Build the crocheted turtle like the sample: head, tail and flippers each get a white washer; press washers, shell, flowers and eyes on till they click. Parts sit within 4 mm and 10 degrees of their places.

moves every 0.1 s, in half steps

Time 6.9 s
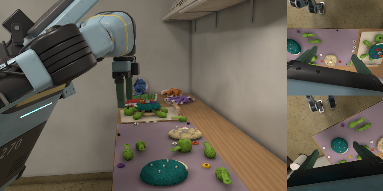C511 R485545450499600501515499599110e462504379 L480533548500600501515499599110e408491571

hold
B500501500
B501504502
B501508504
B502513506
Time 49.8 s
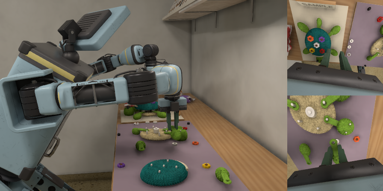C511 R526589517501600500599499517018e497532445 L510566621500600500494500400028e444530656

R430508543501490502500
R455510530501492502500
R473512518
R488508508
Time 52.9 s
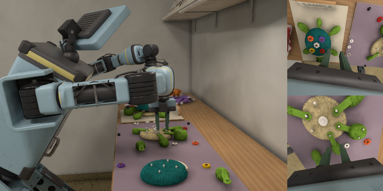C511 R518590520500600500600500502028e498533448 L510566621500600500494500400028e444529656

R531486433500570500500e491484451
R533494429500572500500
R533498432500572500500
R530502431500574500500
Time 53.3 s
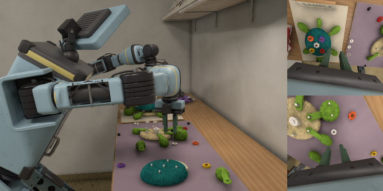C511 R525589505500600500586500449028e495531436 L510566621500600500494500400028e444529656

R532500430500574500503
R532498430500572500500
R533498432500572500500
R533500432499572498500e485492463
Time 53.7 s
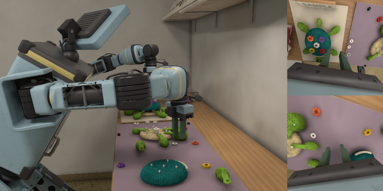C511 R532589490500600500546500411031e492531426 L510566621500600500494500400028e444529656

R532500430499574498500
R530500431500574500500
R533498432500572500500
R532502430500572500500
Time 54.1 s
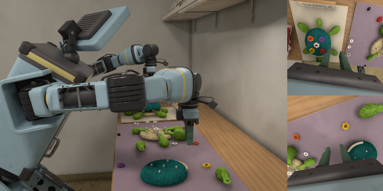C511 R539589474500600500493500400031e488531419 L510565621500600500494500400028e444530656

R532500430500572500500
R532500430500574500500
R533500432499574498500e488496481
R531500433499572498500e490494485
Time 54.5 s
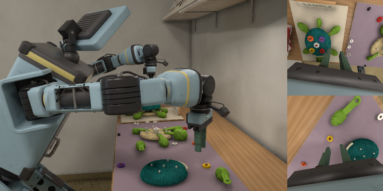C511 R546589459500600500441500419031e485531413 L510565621500600500494500400028e444530656

R531498433500572500503
R532502430500572500500
R532502430499572498500
R532504430499574498500
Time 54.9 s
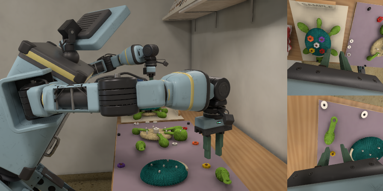C511 R553589444500600500407500462034e484532411 L510566621500600500494500400028e444529656

R530506435500568500500
R526510442500560500500
R520512456499548498500
R512514471499532498500
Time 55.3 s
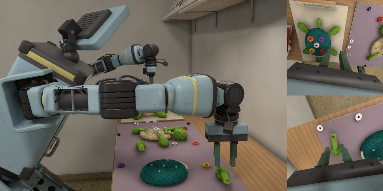C511 R558592433500600500400500503034e484533411 L510566621500600500494500400028e444529656

R506512486500516500500
hold
hold
hold
hold
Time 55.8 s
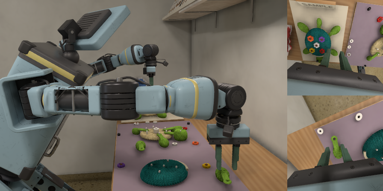C511 R558593432500600501400500507034e484534411 L510566621500600500494500400028e444529656

R500508500
R498520501
R498530501
R498534501500502500500
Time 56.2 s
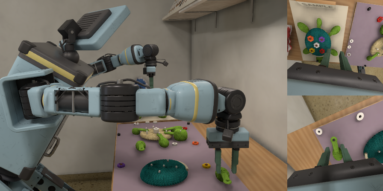C511 R558597432500600500400500507034e484536411 L510566621500600500494500400028e444529656

R500528500
R500518500500500500466
R501508502
hold
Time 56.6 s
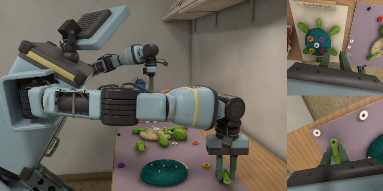C511 R558601432500600500400500508019e485538411 L510566621500600500494500400028e444529656

hold
R500498500
R500486500
R499470503
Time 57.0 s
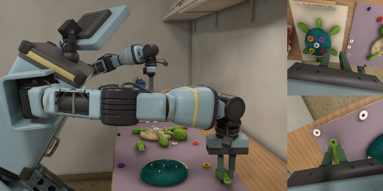C511 R558600432500600500400500508018e485537411 L510566621500600500494500400028e444529656

R496446513e495468498
R487430531500498500500
R473444566498494501500
R461468599498492501500
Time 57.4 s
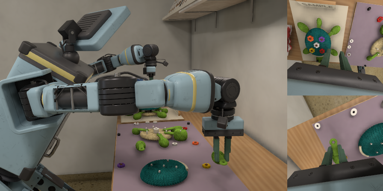C511 R555588440500600500400500506018e484531411 L510565621500600500494500400028e444530656

R455488615500492500500
R455496618503492501500
R454500616501492502500
R455502618501492502500e521488541
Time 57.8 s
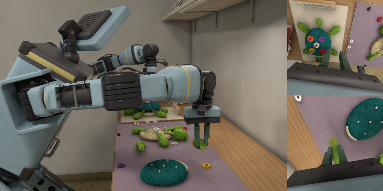C511 R545586465500600500400500500018e486529416 L510565621500600500494500400028e444530656

R455500618500490500500e522484547
R455500618502490499500
R454500616502492499500
R454502616501492502500
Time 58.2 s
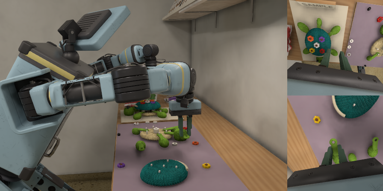C511 R535586490501600500400501493018e491526427 L510566621500600500494500400028e444530656

R455500618501490502500
R455500618500492500500
R455500618502492499500e516488588
R454500616502490499500e512490593
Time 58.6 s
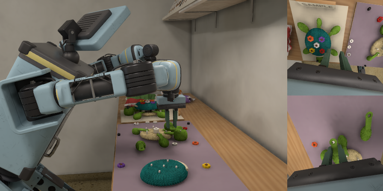C511 R525586516500600500401500487018e496525445 L510566621500600500494500400028e444530656

R454500616500490500500
R454500616500492500500
R454502616500492500500
R453504614502492499500
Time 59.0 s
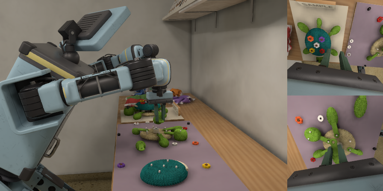C511 R515586541500600499402500480018e496525468 L510565621500600500494500400028e444530656

R457510605502492499500
R465518590502492499500
R478522558
R489522531
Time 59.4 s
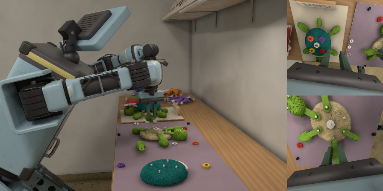C511 R508590560500600500403500475018e493528485 L510566621500600500494500400028e444530656

R497514511
hold
hold
R503506492
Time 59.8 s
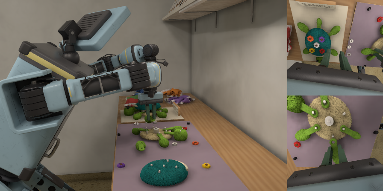C511 R507592561500600500403500475018e492529487 L510566621500600500494500400028e444530656

R504514487
R503522487
R503526492
R503524496
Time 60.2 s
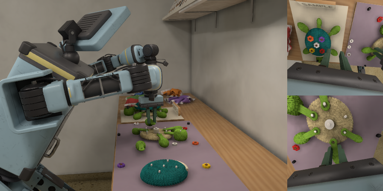C511 R508596559500600500403500475018e493531484 L510566621500600500494500400028e444530656

R500518500
R500514500
R500514500
R500514500
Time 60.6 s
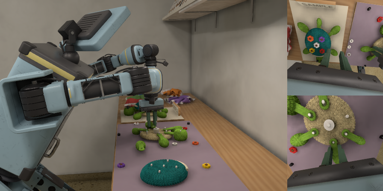C511 R508599559500600500403500475018e494533485 L510566621500600500494500400028e444530656

R500512500
R500508500
hold
hold
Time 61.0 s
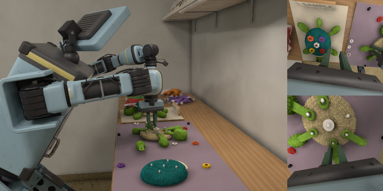C511 R508601559501600500403501475018e494534485 L510566621500600500494500400028e444530656

R500502500501500502510
hold
hold
hold
R500494500
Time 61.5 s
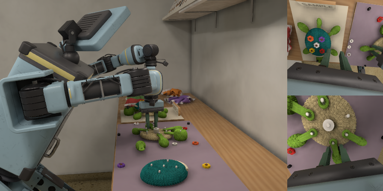C511 R508601559500600500403500475028e494534485 L510566621500600500494500400028e444530656

R500482500
R499466494
R496450479
R490452454
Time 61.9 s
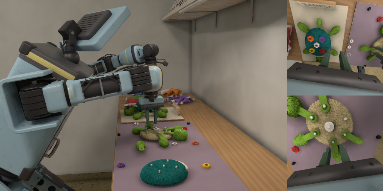C511 R507594557500600500403500475028e494530482 L510566621500600500494500400028e444530656

R483468419
R479486394498498501503
R478494387
R478498387500498500503
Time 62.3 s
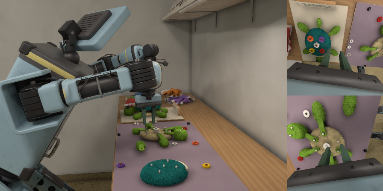C511 R503590537500600500403500474031e497525461 L510566621500600500494500400028e444530656

R477500388e493488389
R476502387e485488391
R478504386
R479506394
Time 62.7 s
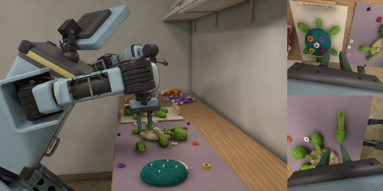C511 R498590512501600501404501474032e494523437 L510565621500600500494500400028e444529656

R482510408499498503503
R485512431
R490514458
R496512479
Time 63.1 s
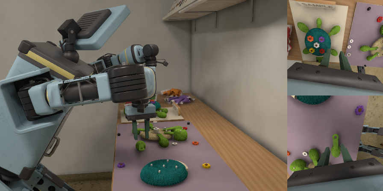C511 R495592497500600501404500473035e489526421 L510566621500600500494500400028e444529656

hold
hold
hold
R500508500
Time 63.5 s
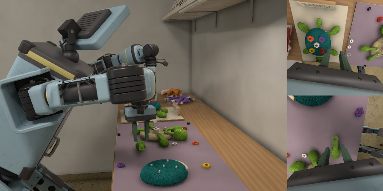C511 R495593496500600500404500473035e489526421 L510566621500600500494500400028e444529656

R499520503
R499530503
R500534500e504508507
R500528500e504506507
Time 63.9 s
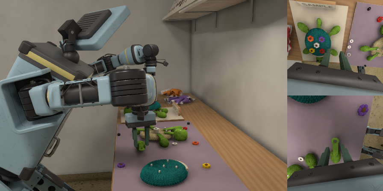C511 R495600496500600500404500473035e489528422 L510566621500600500494500400028e444530656

R498516501500500500465e503510501
R500506500e501506502
hold
hold
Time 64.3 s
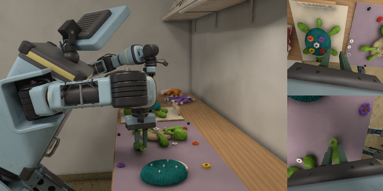C511 R495601497500600500404500473018e490530422 L510566621500600500494500400028e444530656

R500498500
R500488500
R499476503500498500500
R501460511500488500500
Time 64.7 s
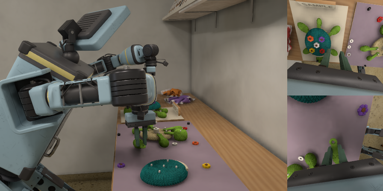C511 R495597497500600500404500471018e489528422 L510566621500600500494500400028e444530656

R499452521500474500500
R499462534498454501500
R498480548498436501500
R499492555500430500500
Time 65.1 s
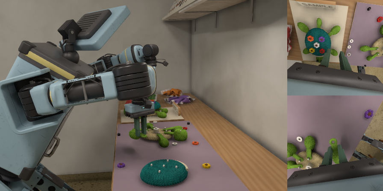C511 R494590505499600499422499437018e492525428 L510566621500600500494500400028e444530656

R499496555502430499500e517498554
R498498553500430500500
R498500553500428500500
R498502553500428500500
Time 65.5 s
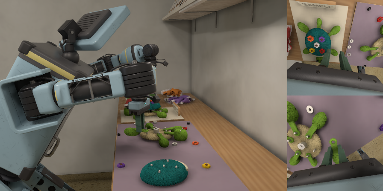C511 R494590517499600500465499406018e495526440 L510566621500600500494500400028e444530656

R500500552502428499500
R500500552502430499500
R498502553500430500500
R498504548500436500500
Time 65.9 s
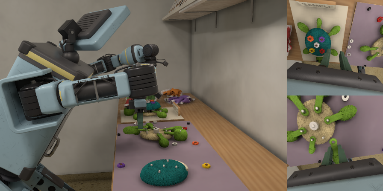C511 R494590528500600500517500401018e497528451 L510566621500600500494500400028e444530656

R499506541500446500500e503500541
R498508528500462500500e500498527
R499506516500478500500e501506515
R501504506502490499500e501508506
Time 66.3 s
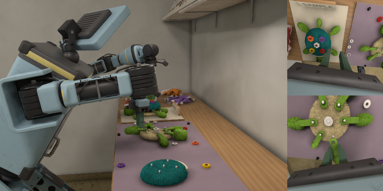C511 R494592534500600500541500409018e498529458 L510566621500600500494500400028e444530656

hold
hold
hold
R505506502
R511514503
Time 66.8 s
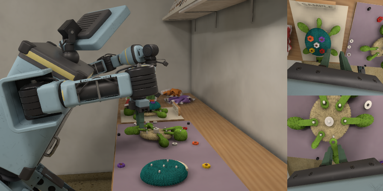C511 R494592534500600500541500409018e498530458 L510566621500600500494500400028e444529656

R511522503
R508526503
R505522502
R502516499
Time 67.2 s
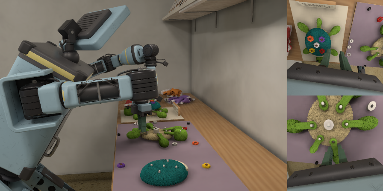C511 R496597534500600500541500409018e498533458 L510566621500600500494500400028e444530656

R500514500
R500514500
R500514500
R500512500
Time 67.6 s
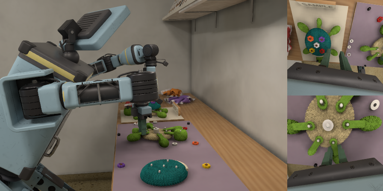C511 R496600534500600500541500409018e498534459 L510566621500600500494500400028e444529656

hold
hold
R500502500498500501510
hold
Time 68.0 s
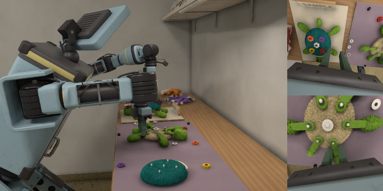C511 R496601534500600500541500409021e498535459 L510566621500600500494500400028e444529656

hold
hold
R500498500
R500486500
R500474496
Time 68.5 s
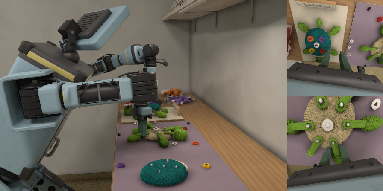C511 R496600534500600500541500409028e498534459 L510566621500600500494500400028e444530656

R508470471
R517472442
R529482411
R535494392500502500503e484494394
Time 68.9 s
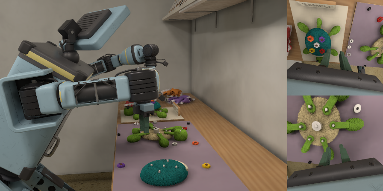C511 R500594523500600500541500409028e497531447 L510566621500600500494500400028e444529656

R537500384e476496391
R537500384e469500395
R536498385e462502400
R536498385500502500500e456502406
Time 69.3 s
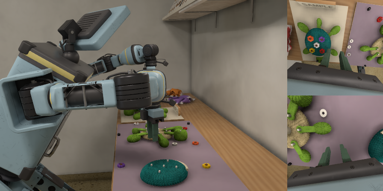C511 R507594498500600500541500409031e491531423 L510565621500600500494500400028e444530656

R537500383
R537502383498502501503
R535502383
R536500385
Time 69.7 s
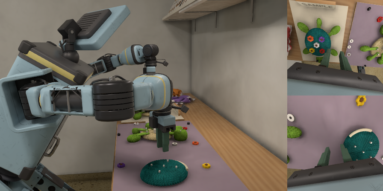C511 R515594472500600500539500408034e479533405 L510566621500600500494500400028e444529656

R536500385500502500500
R537500384e449502449
R537500384497502499500e454500458
R537498384e460504466
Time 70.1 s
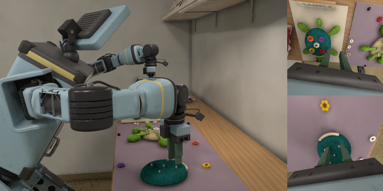C511 R523594447500600500538500408034e469534394 L510566621500600500494500400028e444529656

R535500383498502501500e466506473
R534500386500502500503e474504480
R530506397
R526510415
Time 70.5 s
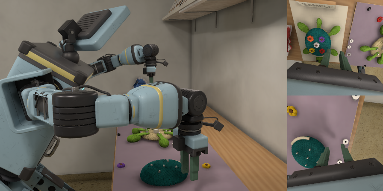C511 R530595423500600501537501407037e462536389 L510566621500600500494500400028e444530656

R517518446
R508522476
R503516492
hold
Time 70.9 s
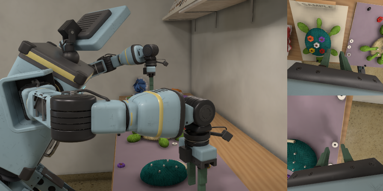C511 R533598415500600500537500407037e461538388 L510566621500600500494500400028e444530656

hold
hold
R498508501
R498518501
R498530501
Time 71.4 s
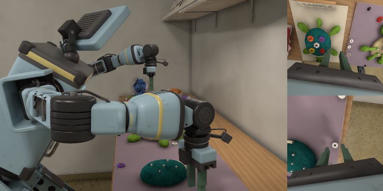C511 R532600415500600500537500407037e461538388 L510566621500600500494500400028e444530656

R498534501
R498528501
R498516501500500500463
R501506502
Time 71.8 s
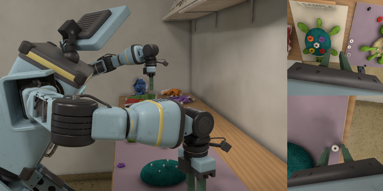C511 R532606416500600500537500407037e461540388 L510566621500600500494500400028e444530656

hold
hold
hold
hold
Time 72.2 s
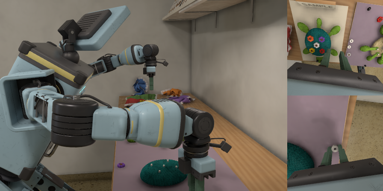C511 R532606416500600500537500407021e462540388 L510566621500600500494500400028e444530656

R499498498
R499488498
R500472500
R502444504
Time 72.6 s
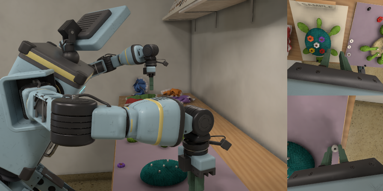C511 R532603416500600500537500407020e461539388 L510566621500600500494500400028e444530656

R499424512e500470500
R491428547
R485446584
R481470608
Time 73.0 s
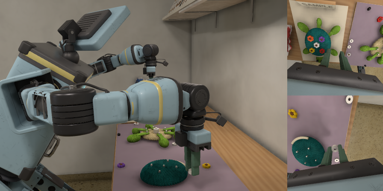C511 R530589425501600500537500407020e463534389 L510565621500600500494500400028e444530656

R481488617
R480496618
R480500618e548486545
R480500618e551486551
